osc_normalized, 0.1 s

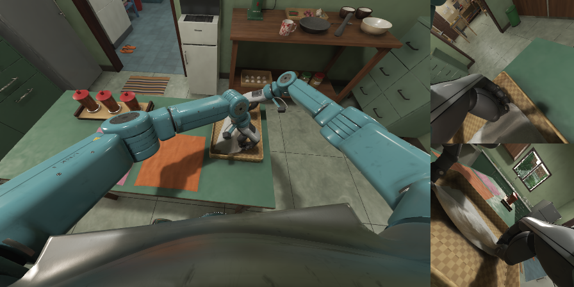R 609 -189 827, 14 20 -97, 20 95 22, 0, tips 16 45 122, 21 59 124, 5 59 123. L 418 -148 828, 4 22 -97, 21 95 22, 0, tips 15 -44 122, 23 -55 125, 4 -54 124. Base. Camera 135 -7 1348, 51 -5 -86, -10 -100 0

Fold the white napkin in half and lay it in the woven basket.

[-0.004, -0.024, -0.036, 0.006, 0.000, 0.001, 1.00, 0.000, 0.000, 0.000, 0.000, 0.000, 0.000, 0.000, 0.000, 0.000, -0.006, -0.026, -0.039, 0.020, 0.006, 0.001, 1.00, 0.000, 0.000, 0.000, 0.000, 0.000, 0.000, 0.000, 0.000, 0.000, 0.000, 0.000, 0.000]
